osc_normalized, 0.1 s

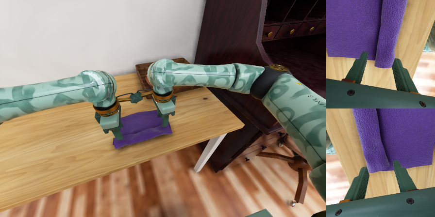R 507 -94 855, 0 1 -100, 99 13 0, 46. L 493 80 854, 1 -1 -100, -100 1 -1, 46. Base. Head -14 46. Camera 205 -20 1239, 68 -17 -72, -25 -97 0

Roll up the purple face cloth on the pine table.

[0.032, -0.007, 0.000, 0.001, 0.001, 0.111, 0.17, 0.032, 0.010, -0.001, 0.000, 0.002, -0.112, 0.19, 0.000, 0.000, 0.000, 0.000, 0.000]
